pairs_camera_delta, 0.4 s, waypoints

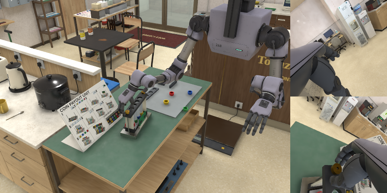R -108 90 1568, 2 84 55, -81 34 -48, 36, tips 15 21 124, 23 73 126, 5 72 125, -11 40 66, -27 37 59. L 469 138 1160, -21 93 31, 58 -13 80, 96, tips 15 12 123, 26 -105 124, 5 -106 125, -16 -106 122, -40 -102 103. Base. Camera 1116, -3 -84 -53

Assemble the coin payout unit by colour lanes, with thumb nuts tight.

R: position x=-1 y=+0 z=+0 rotation rx=-1.7 ry=-44.1 rz=-28.4 grip=+1 thumb thumb_x=+0 thumb_y=+0 thumb_z=+0 index index_x=+0 index_y=+0 index_z=+0 middle middle_x=+0 middle_y=+0 middle_z=+0 ring ring_x=+0 ring_y=+1 ring_z=-1 little little_x=+0 little_y=+0 little_z=+0 | L: position x=+0 y=+0 z=+0 rotation rx=-0.1 ry=+0.0 rz=-0.1 | base forward=+0 left=+0 turn_left=+0.0
